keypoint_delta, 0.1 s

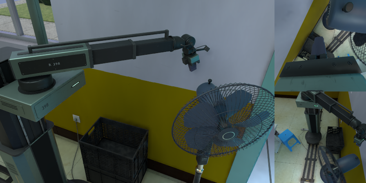R 330 561 1130, 32 94 12, 35 0 -94, 0. Base. Camera 1782, 0 54 84, 100 0 0

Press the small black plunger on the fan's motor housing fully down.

R530500485501498503503498494 B500500500
